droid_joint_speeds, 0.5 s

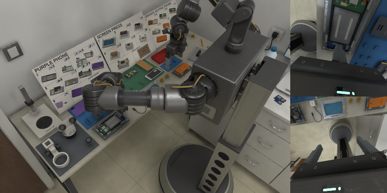R joints 124 1 -89 127 -69 28 -139, 314 -9 1153, 0 0 -100, 0 -100 0, 110. L joints 86 37 -114 105 -64 -10 61, 470 273 850, 0 0 -100, 100 -10 0, 0. Torso joints 789. Base. Camera -163 841 1967, 41 -52 -75, -78 -62 0

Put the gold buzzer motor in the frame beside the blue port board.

[-0.09, 0.43, -0.38, 0.12, 0.04, -0.20, 0.57, 0.54, 0.38, 0.16, 0.06, 0.36, -0.24, 0.22, 0.21, 1.00, 0.003, 0.000, 0.000, 0.000]
